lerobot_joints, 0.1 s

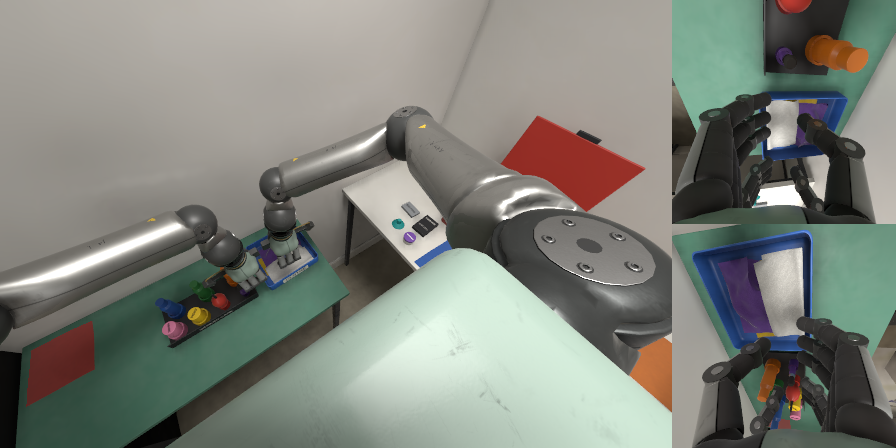R joints 76 30 -102 100 -65 -23 -24, 511 -105 135, 18 7 -98, -98 0 -18, 30, tips 0 -25 145, 23 23 147, 0 23 146, -23 23 146. L joints 77 15 -103 92 -67 -22 -14, 504 4 132, 17 -7 -98, 99 3 17, 30, tips 0 25 145, 23 -23 147, 0 -23 146, -23 -23 147. Torso joints 874. Base. Camera 118 -44 810, 48 -32 -82, -55 -83 0
{"right_j1.pos": 76.3, "right_j2.pos": 30.3, "right_j3.pos": -102.3, "right_j4.pos": 100.5, "right_j5.pos": -64.9, "right_j6.pos": -23.2, "right_j7.pos": -24.0, "right_grip.pos": 24, "right_thumb_x.pos": 0.0, "right_thumb_y.pos": -24.6, "right_thumb_z.pos": 144.7, "right_index_x.pos": 23.0, "right_index_y.pos": 22.9, "right_index_z.pos": 146.8, "right_middle_x.pos": 0.0, "right_middle_y.pos": 22.9, "right_middle_z.pos": 146.2, "right_ring_x.pos": -23.0, "right_ring_y.pos": 22.7, "right_ring_z.pos": 146.4, "left_j1.pos": 76.6, "left_j2.pos": 14.9, "left_j3.pos": -103.4, "left_j4.pos": 92.3, "left_j5.pos": -66.8, "left_j6.pos": -22.4, "left_j7.pos": -13.6, "left_grip.pos": 24, "left_thumb_x.pos": 0.0, "left_thumb_y.pos": 24.7, "left_thumb_z.pos": 145.0, "left_index_x.pos": 23.0, "left_index_y.pos": -23.1, "left_index_z.pos": 146.9, "left_middle_x.pos": 0.0, "left_middle_y.pos": -23.0, "left_middle_z.pos": 146.3, "left_ring_x.pos": -23.0, "left_ring_y.pos": -22.8, "left_ring_z.pos": 146.7, "t1.pos": 874.1, "forward.pos": 0.0, "left.pos": 0.0, "turn_left.pos": 0.0}

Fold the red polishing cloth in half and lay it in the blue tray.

{"right_j1.pos": 76.3, "right_j2.pos": 30.8, "right_j3.pos": -102.3, "right_j4.pos": 100.4, "right_j5.pos": -64.6, "right_j6.pos": -23.0, "right_j7.pos": -24.5, "right_grip.pos": 24, "right_thumb_x.pos": 0.0, "right_thumb_y.pos": -24.7, "right_thumb_z.pos": 144.6, "right_index_x.pos": 23.0, "right_index_y.pos": 23.0, "right_index_z.pos": 146.7, "right_middle_x.pos": 0.0, "right_middle_y.pos": 23.0, "right_middle_z.pos": 146.2, "right_ring_x.pos": -23.0, "right_ring_y.pos": 22.8, "right_ring_z.pos": 146.4, "left_j1.pos": 76.6, "left_j2.pos": 14.2, "left_j3.pos": -103.4, "left_j4.pos": 91.7, "left_j5.pos": -66.9, "left_j6.pos": -22.2, "left_j7.pos": -13.6, "left_grip.pos": 24, "left_thumb_x.pos": 0.0, "left_thumb_y.pos": 24.9, "left_thumb_z.pos": 145.0, "left_index_x.pos": 23.0, "left_index_y.pos": -23.2, "left_index_z.pos": 146.8, "left_middle_x.pos": 0.0, "left_middle_y.pos": -23.1, "left_middle_z.pos": 146.3, "left_ring_x.pos": -23.0, "left_ring_y.pos": -22.7, "left_ring_z.pos": 146.6, "t1.pos": 874.1, "forward.pos": -23.7, "left.pos": 49.7, "turn_left.pos": 0.0}
